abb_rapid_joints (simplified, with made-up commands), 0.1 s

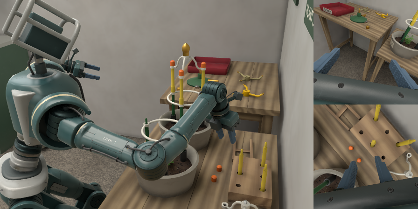R joints 73 56 -51 85 -107 93 4, 568 -370 212, 35 7 -93, 30 -95 4, 40. L joints -18 30 70 142 -93 83 -18, 319 401 265, 91 -23 -35, -28 -96 -9, 110. Torso joints 260. Base. Camera -28 -1110 776, 37 83 -42, 90 -43 -4
T_ROB_R: MoveAbsJ [72.7,55.7,-51.0,84.9,-106.9,92.6,4.3], v10, fine, tool0;
T_ROB_R: g_MoveTo 39.7;
T_ROB_L: MoveAbsJ [-18.1,29.6,69.7,142.5,-93.3,82.5,-18.4], v10, fine, tool0;
T_ROB_L: g_MoveTo 110.0;
Set_torso [260.1];
Set_base [0.0,0.0,0.0];

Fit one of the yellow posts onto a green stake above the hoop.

T_ROB_R: MoveAbsJ [70.8,53.1,-52.0,77.8,-110.1,87.9,6.8], v300, fine, tool0;
Set_base [0.2,0.2,0.0];
